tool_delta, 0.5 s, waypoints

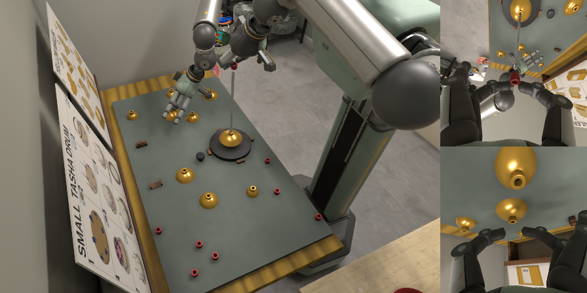R -172 729 884, -53 85 3, -11 -4 -99, 25, tips 0 -22 129, 23 103 129, 0 20 131, -23 102 129. L 38 446 717, -28 85 46, -81 5 -58, 10, tips 0 16 129, 23 -79 145, 0 -11 131, -23 -77 145. Base. Camera 1680, 0 74 67, 100 0 0

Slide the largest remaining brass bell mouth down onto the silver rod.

R501500522t500500500i500500500m500500500r500500500 L500500506498512501490t500492496i500500500m500511493r500500500 B500500500
